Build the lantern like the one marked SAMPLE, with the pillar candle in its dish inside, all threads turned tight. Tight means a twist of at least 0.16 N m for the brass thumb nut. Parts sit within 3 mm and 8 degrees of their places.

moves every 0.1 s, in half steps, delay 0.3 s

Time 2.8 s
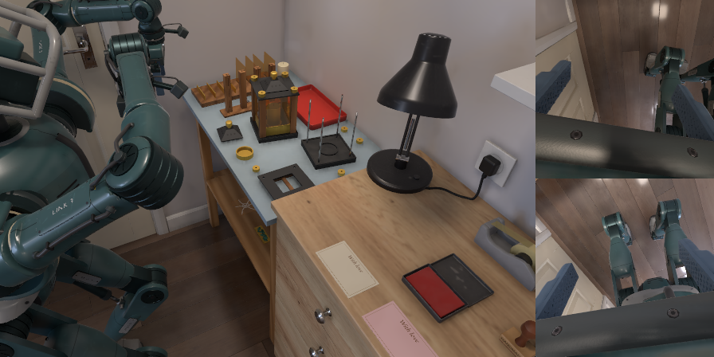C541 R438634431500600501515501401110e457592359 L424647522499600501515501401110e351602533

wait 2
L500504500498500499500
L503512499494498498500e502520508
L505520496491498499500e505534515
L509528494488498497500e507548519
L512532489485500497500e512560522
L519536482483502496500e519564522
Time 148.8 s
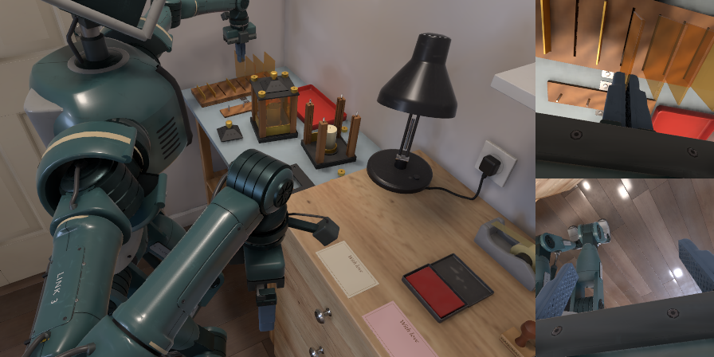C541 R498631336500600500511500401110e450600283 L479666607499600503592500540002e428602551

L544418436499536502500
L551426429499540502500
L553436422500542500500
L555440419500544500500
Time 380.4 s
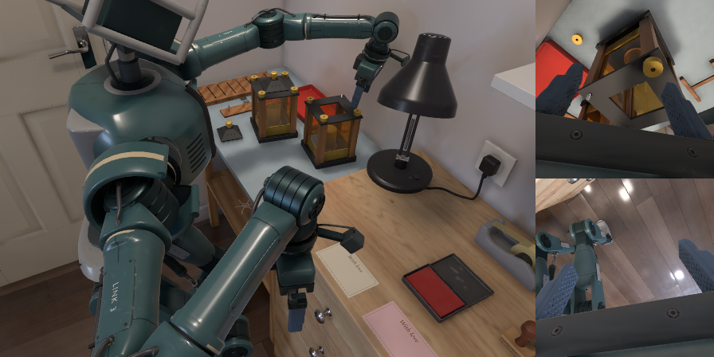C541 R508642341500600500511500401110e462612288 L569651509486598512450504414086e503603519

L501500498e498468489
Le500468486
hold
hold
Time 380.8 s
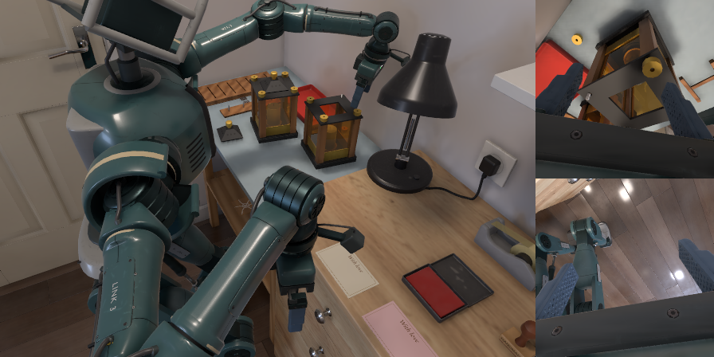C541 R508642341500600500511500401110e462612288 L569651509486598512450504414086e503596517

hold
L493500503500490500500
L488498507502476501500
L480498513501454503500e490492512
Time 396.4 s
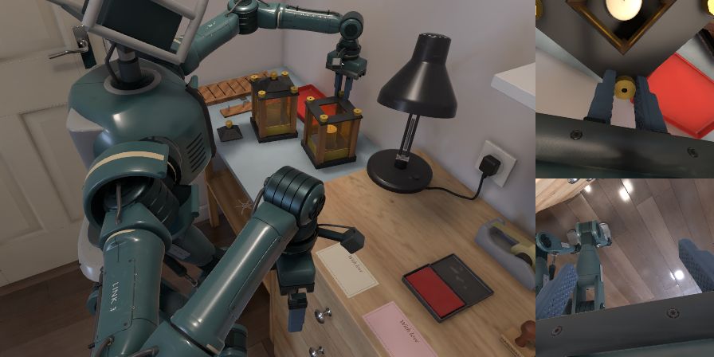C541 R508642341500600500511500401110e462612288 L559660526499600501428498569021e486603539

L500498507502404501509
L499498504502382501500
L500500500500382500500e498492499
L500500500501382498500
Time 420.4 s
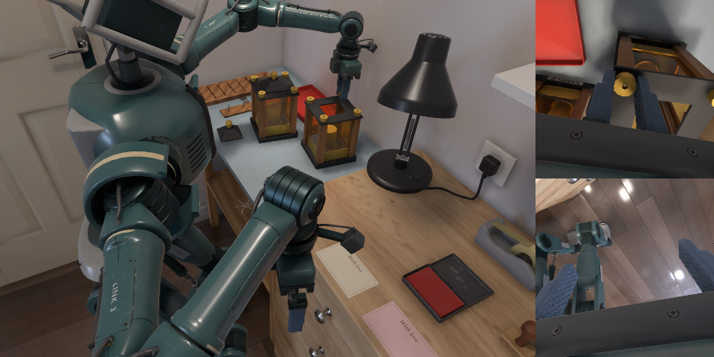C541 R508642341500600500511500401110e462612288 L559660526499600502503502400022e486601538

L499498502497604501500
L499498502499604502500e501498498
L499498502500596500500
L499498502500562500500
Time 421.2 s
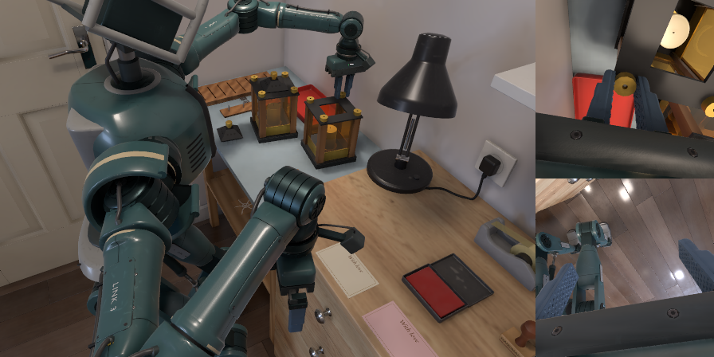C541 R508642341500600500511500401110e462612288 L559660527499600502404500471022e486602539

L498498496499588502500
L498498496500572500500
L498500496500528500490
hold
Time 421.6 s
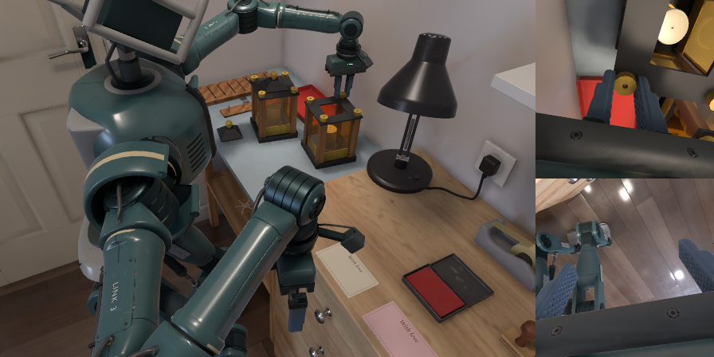C541 R508642341500600500511500401110e462612288 L559660527499600502400499493021e486603539

hold
hold
hold
L496500495497540501500e497494501
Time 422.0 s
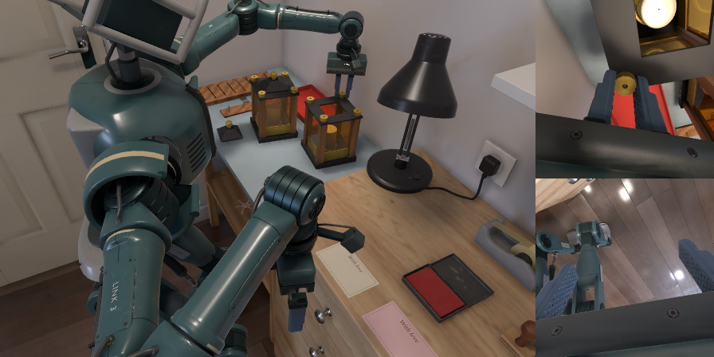C541 R508642341500600500511500401110e462612288 L559660527499600503401499514020e486603539

L496500495497572501500
L496500495499558502500
hold
hold
L497500498
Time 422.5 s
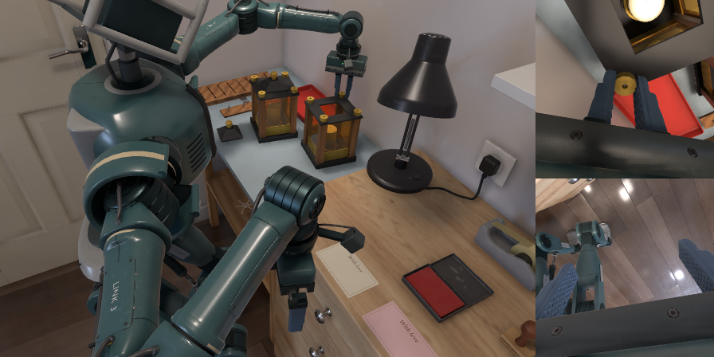C541 R508642341500600500511500401110e462612288 L559660527499600502411498545020e486603539

L500500500500500500500
hold
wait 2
L498500499500500500511
hold
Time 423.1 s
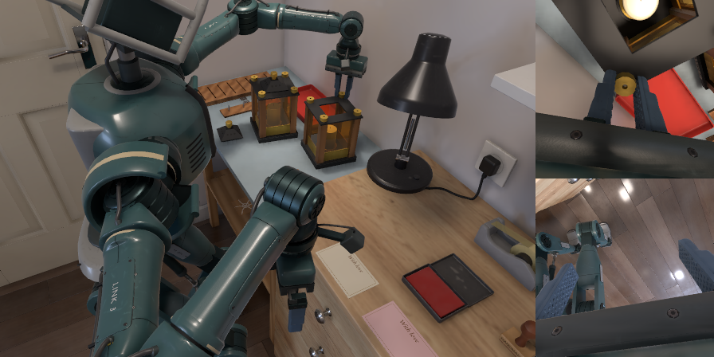C541 R508642341500600500511500401110e462612288 L559660527499600502411498547020e486603539

hold
hold
hold
hold
L500486500499502502500
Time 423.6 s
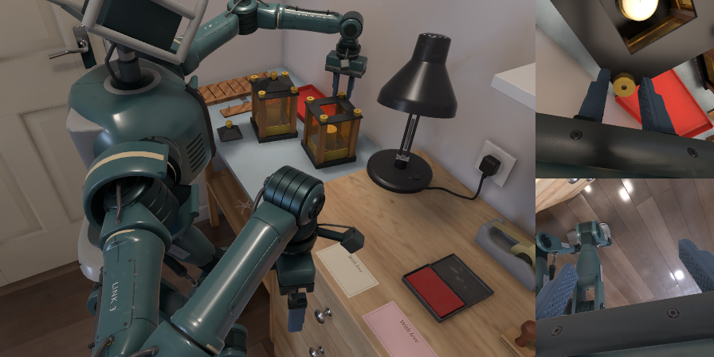C541 R508642341500600500511500401110e462612288 L559660526499600502412498547031e486603539

L496472499
L484460499500502500500
L466460501500502500504
L439468506500502500500
L412480510500502500500
L394488512e409502551
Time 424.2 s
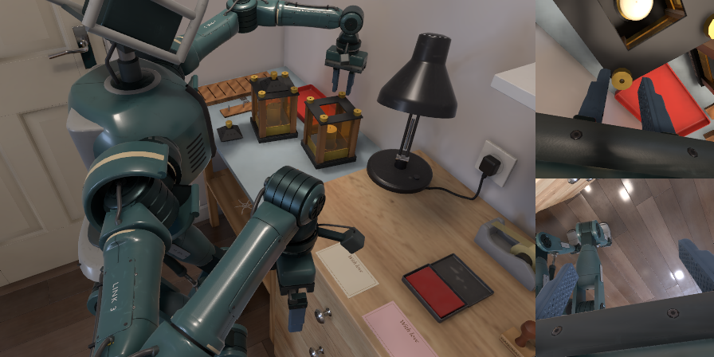C541 R508642341500600500511500401110e462612288 L558655526499600502412498547031e485601539

L390490512500504500500
L389490509
L388490510501504503500
L388490510
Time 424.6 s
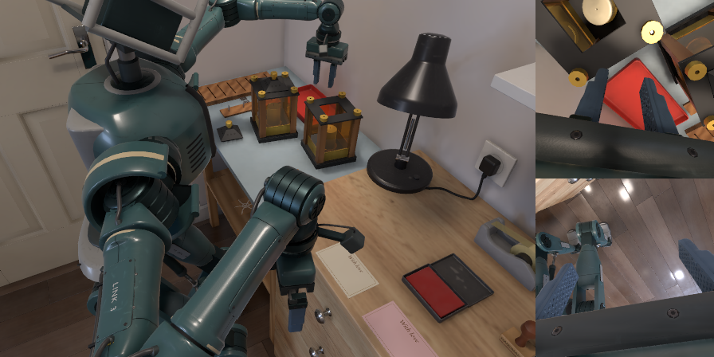C541 R508642341500600500511500401110e462612288 L539650528499600502413499549035e465601550

L388494510
L390502512500502500500
L390512512500504500500
L392520511501504503500
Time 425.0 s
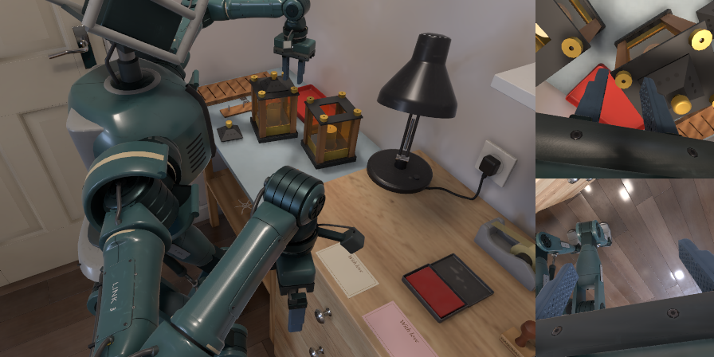C541 R508642341500600500511500401110e462612288 L516648530499600502414498551035e445608556

L398530510e402552486
L415552509501502503500
L432574506
L441588507499502502500
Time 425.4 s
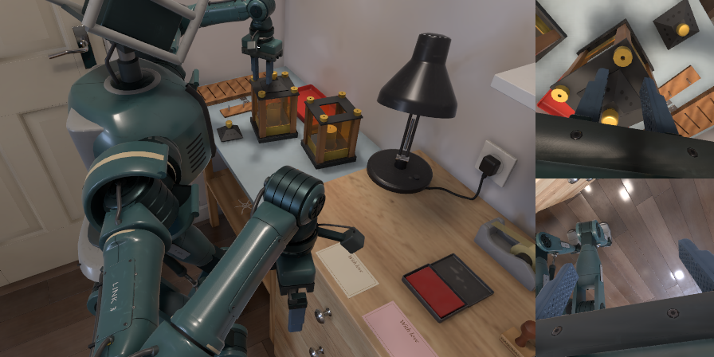C541 R508642341500600500511500401110e462612288 L493651531499600502415498553035e423617555

L445592507e422528466
L448590507500502500500e426524464
L453582505e439516465
L465562503e455508473
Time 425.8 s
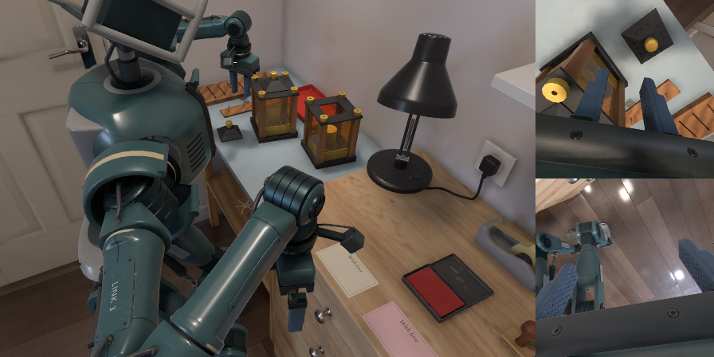C541 R508642341500600500511500401110e462612288 L479666532499600501416498554035e406625549

L477540502
L490518501
hold
hold
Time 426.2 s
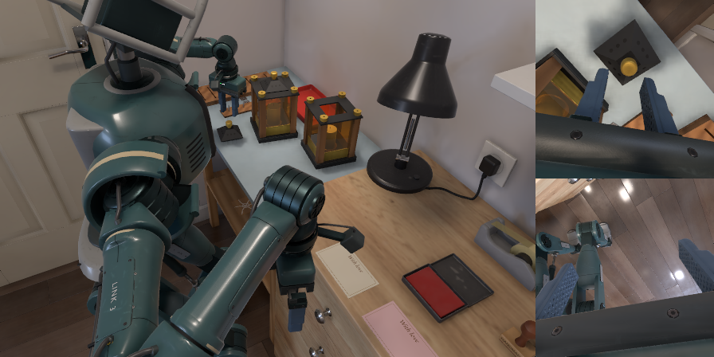C541 R508642341500600500511500401110e462612288 L470682533499600501416498555035e396627543

L502508501
L505520503
L504530505
L502532504
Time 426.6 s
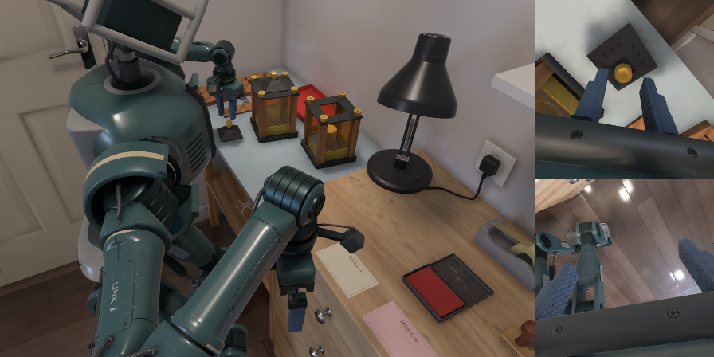C541 R508642341500600500511500401110e462612288 L470684533499600502416498555035e396627543

L502530501
L502524501e502504501
L500514500
hold
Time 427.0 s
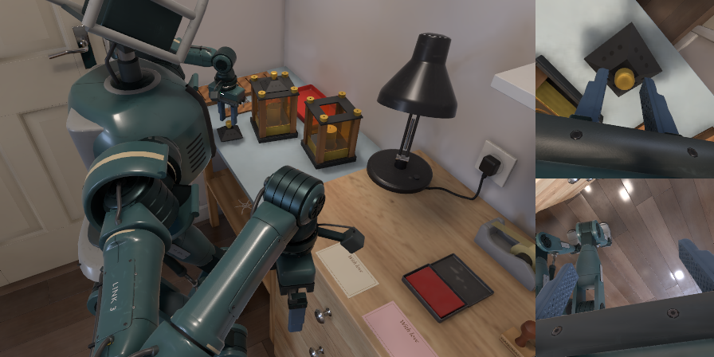C541 R508642341500600500511500401110e462612288 L470690534499600502416498555035e397626544

hold
L500500500500500500480
hold
hold
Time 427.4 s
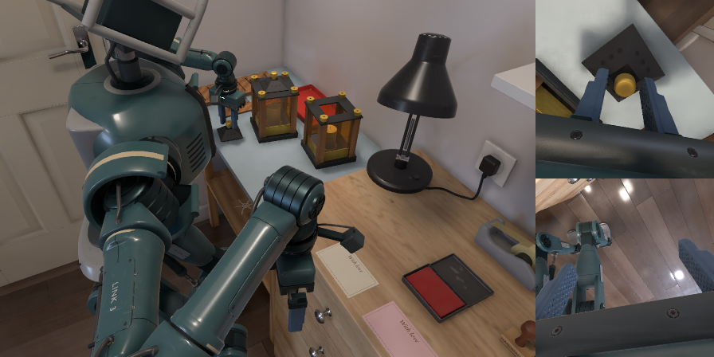C541 R508642341500600500511500401110e462612288 L470692534499600502416498555035e397627544

hold
hold
hold
L500500500500500500493
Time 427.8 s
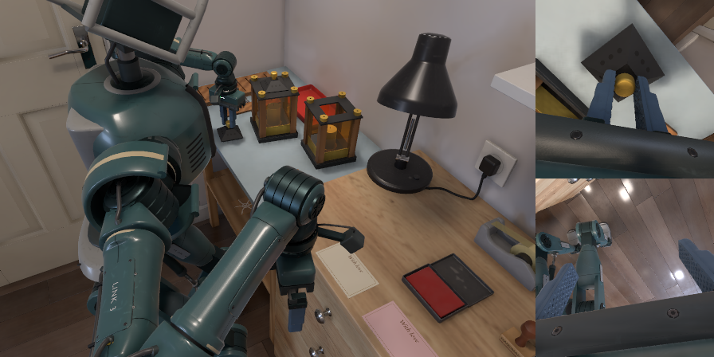C541 R508642341500600500511500401110e462612288 L470692534499600502416498555021e397627544

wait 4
L500484500
L503466499
L509438497e507500504
L517414492e520504510
L525398490e537502520
L528392490e549486527
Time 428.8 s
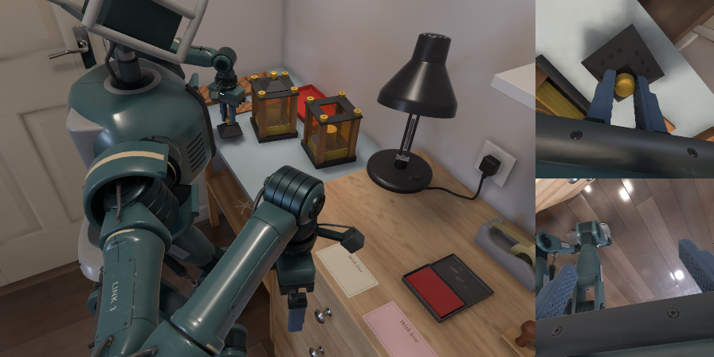C541 R508642341500600500511500401110e462612288 L471687534499600501416498555021e397626544

L528392490
L528392490
L534394489
L543398485
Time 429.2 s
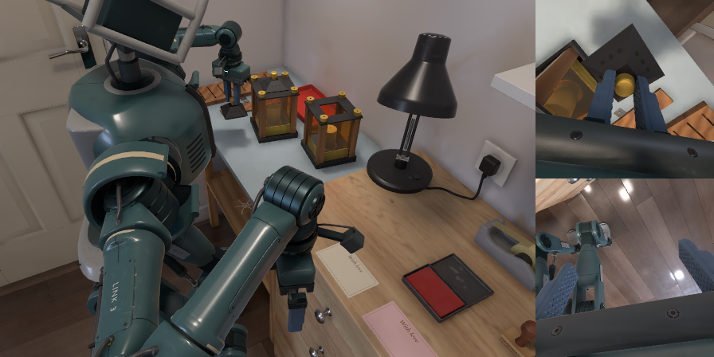C541 R508642341500600500511500401110e462612288 L477663532499600502416498555021e406625549

L561412480
L577428477
L593448470
L602470469
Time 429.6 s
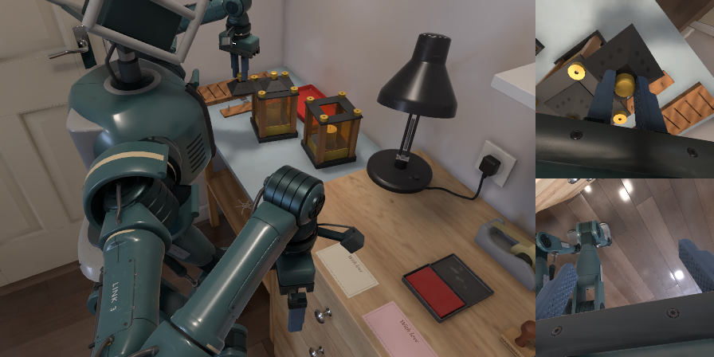C541 R508642341500600500511500401110e462612288 L486642529499600502416498554021e423617555

L607492465498500499500e602450490
L608508466
L607516467
L607522467
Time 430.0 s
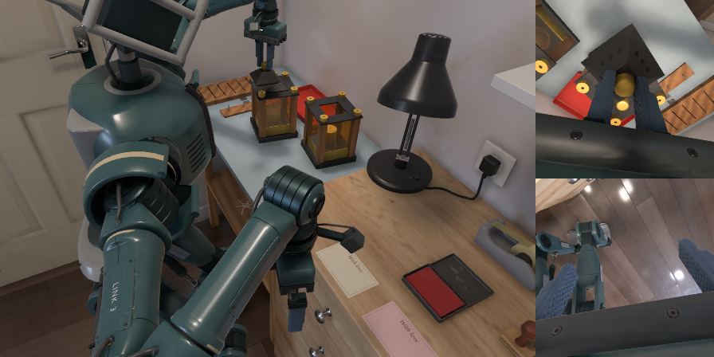C541 R508642341500600500511500401110e462612288 L506635523498600502416497554021e446606556

L607522467
L607522467498498499500
L602522469e583486457
L595522471e576486454
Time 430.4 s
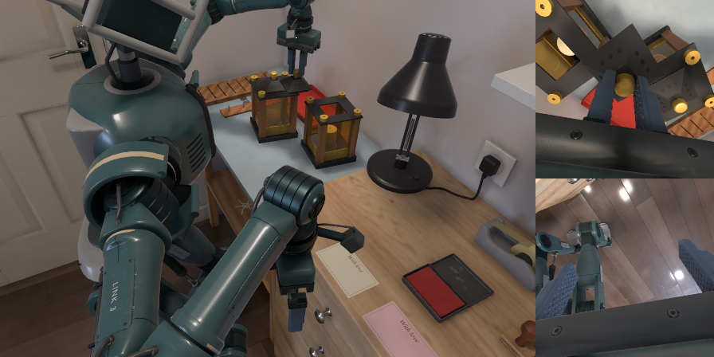C541 R508642341500600500511500401110e462612288 L529638516498600502416497554021e465600550

L572514480
L545510489
L521504497
hold
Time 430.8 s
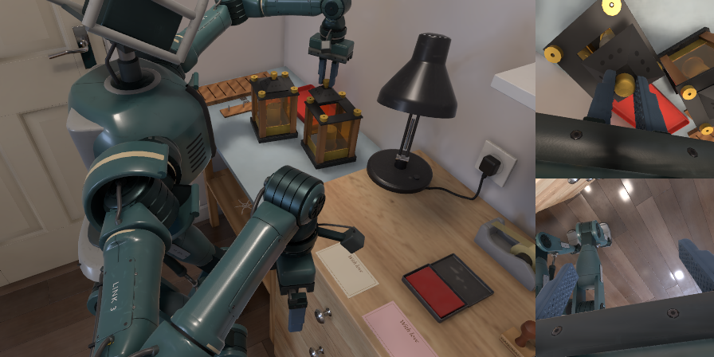C541 R508642341500600500511500401110e462612288 L548642510498600501416498553021e481598541

hold
L499500502
hold
hold
L500510500
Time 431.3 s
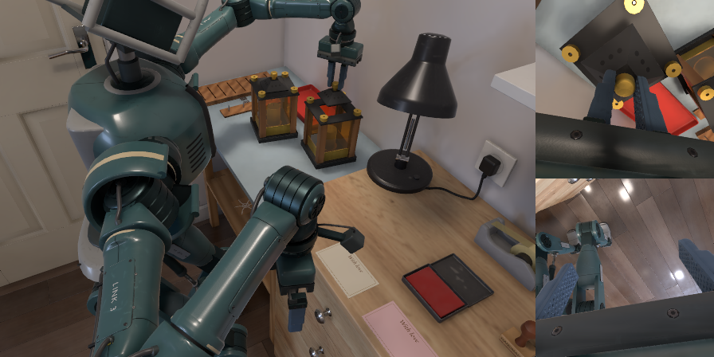C541 R508642341500600500511500401110e462612288 L550643510499600501416498553021e483598540

L500520500503500499500
L500528500
L501528498503502499500
L498524499
L498518499
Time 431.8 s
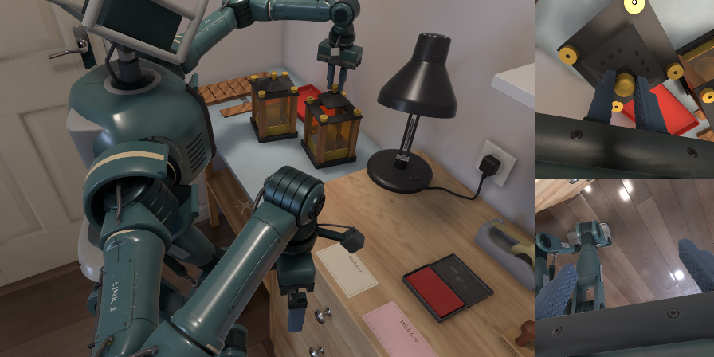C541 R508642341500600500511500401110e462612288 L550646510499600503416498554021e483599540

L500514500
L500512500
L500508500
hold
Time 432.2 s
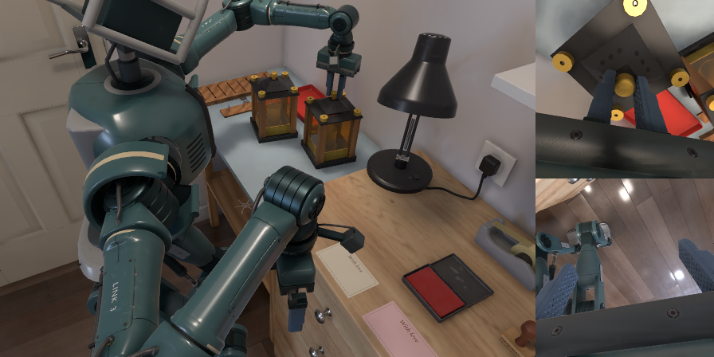C541 R508642341500600500511500401110e462612288 L550651510499600503416497554021e483601540

hold
L500500500500500500513
hold
hold
hold
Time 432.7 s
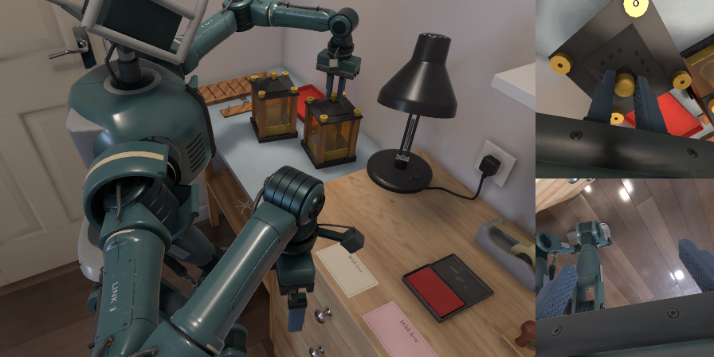C541 R508642341500600500511500401110e462612288 L550652510499600503416497554021e483602540

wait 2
L500486500
L498468499
L486440493
L469422485500500500540
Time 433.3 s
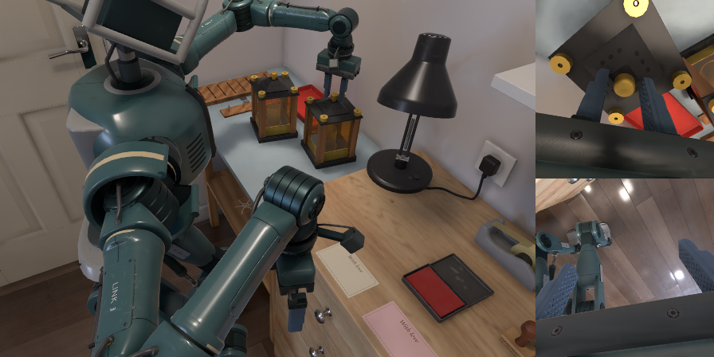C541 R508642341500600500511500401110e462612288 L550651510499600503416497554034e483601540

L450420477500500500540e476466508
L442432472500500500540
L449452476500500500535
L467470485
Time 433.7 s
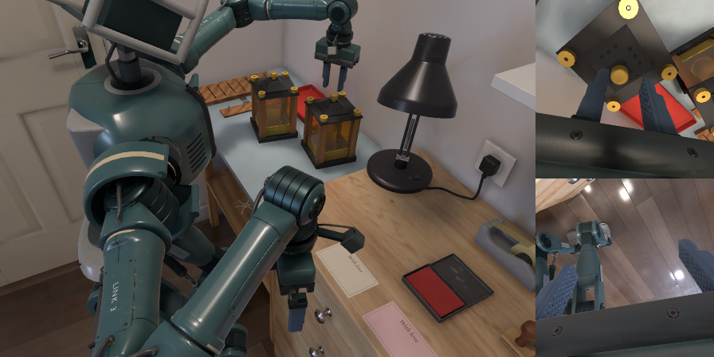C541 R508642341500600500511500401110e462612288 L546638508499600503416498554040e481596541

L484486492
hold
L500500500
hold
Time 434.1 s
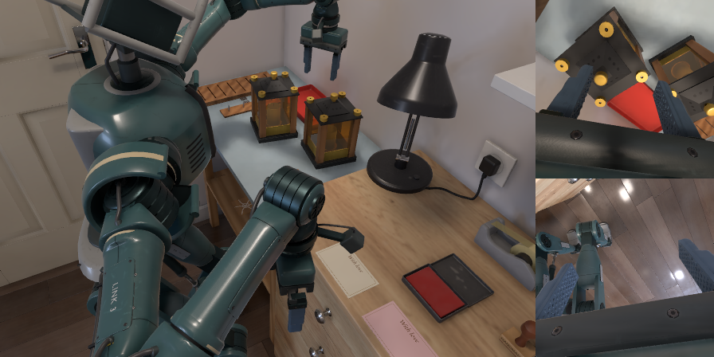C541 R508642341500600500511500401110e462612288 L537629503500600503416498554076e477593542

hold
hold
hold
hold
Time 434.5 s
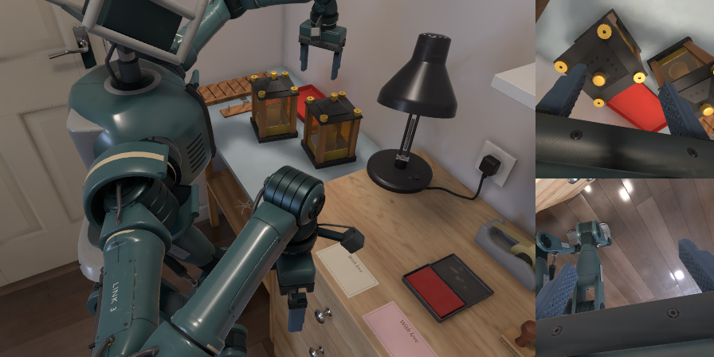C541 R508642341500600500511500401110e462612288 L537629503500600503416498554079e477593542

hold
hold
hold
hold
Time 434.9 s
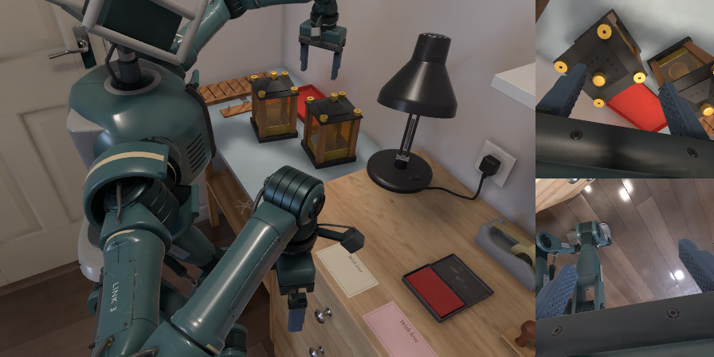C541 R508642341500600500511500401110e462612288 L537629503499600503416498554079e477593542

hold
hold
hold
hold
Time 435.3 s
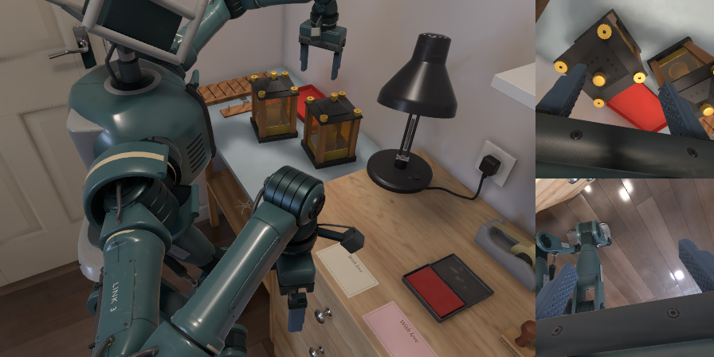C541 R508642341500600500511500401110e462612288 L537629503499600503416498554079e477593542

done
